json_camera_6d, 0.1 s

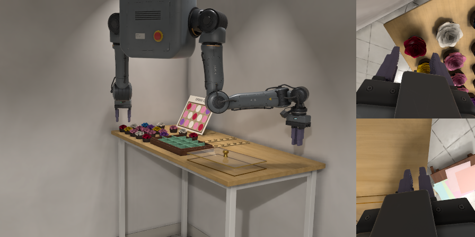R 517 104 1932, -1 99 17, 67 13 -73, 16. L -327 8 2648, -1 99 16, 100 2 -5, 60. Base. Camera 1299, 1 -99 -16
{"right": {"position": [0.517, 0.104, 1.932], "rotation": [0.739, -0.105, 0.666, 0.674, 0.130, -0.727], "gripper": 0.016}, "left": {"position": [-0.327, 0.008, 2.648], "rotation": [0.052, -0.159, 0.986, 0.999, 0.021, -0.049], "gripper": 0.060}, "base": [0.000, 0.000, 0.000]}

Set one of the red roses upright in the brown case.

{"right": {"position": [0.517, 0.104, 1.932], "rotation": [0.739, -0.106, 0.665, 0.674, 0.130, -0.727], "gripper": 0.016}, "left": {"position": [-0.327, 0.008, 2.649], "rotation": [0.051, -0.160, 0.986, 0.999, 0.021, -0.048], "gripper": 0.060}, "base": [0.000, 0.000, 0.000]}
